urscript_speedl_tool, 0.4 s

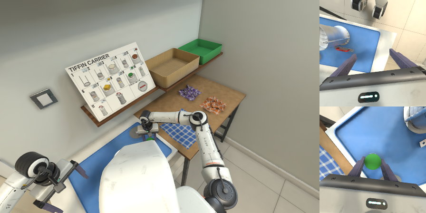R -110 875 573, 0 100 0, -99 0 -11, 59. L -397 662 199, 0 100 0, -40 0 -92, 128. Base. Camera 900, -3 69 73, 100 5 0

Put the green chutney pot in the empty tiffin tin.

speedl(in_tool([0.000, -0.001, -0.132, 0.00, 0.00, 0.00]), a=5) # right
rq_move(141) # right
speedl(in_tool([0.000, 0.000, 0.000, 0.00, 0.00, 0.00]), a=5) # left
rq_move(0) # left
set_base([0.000, 0.000, 0.000])
